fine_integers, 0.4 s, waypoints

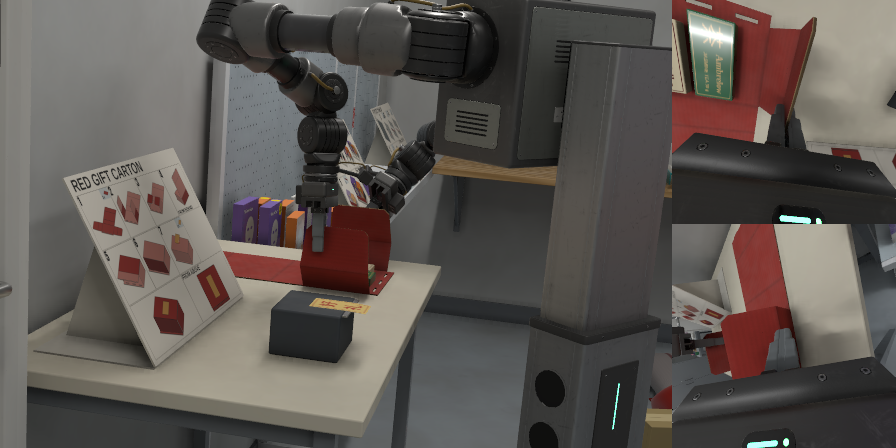R 521 -15 81, -1 75 -67, 46 -59 -66, 0. L 366 218 94, -13 6 -99, -60 79 12, 2. Base. Camera -1063 1398 506, 75 -64 -20, -64 -77 7
52135,-1533,8102,-22441,-5529,-2400,0,36646,21812,9354,9795,-28722,-1432,199,0,0,0

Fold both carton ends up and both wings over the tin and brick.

51444,-1732,10426,-22515,-5387,-3103,23,36656,21802,9345,9797,-28718,-1401,0,14,0,-1
